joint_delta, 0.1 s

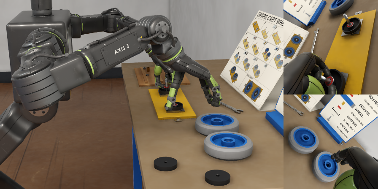R joints 109 89 -91 117 89 -71 15, 418 -376 128, 0 -1 -100, 97 25 0, 96, tips 15 -12 123, 21 106 124, 4 106 125, -13 107 122, -28 104 102. L joints 84 53 -88 124 66 -56 32, 426 102 12, 1 -1 -100, -71 71 -2, 8, tips 18 -30 106, 18 -63 108, 6 -44 68, -10 -41 60, -21 -40 54. Torso joints 331. Base. Camera 200 -1458 508, 8 95 -31, 100 -9 -2

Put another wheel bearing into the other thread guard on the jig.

L500500500500500500500504t500504500i500497499m500500500r500500500l501500499 B500500500
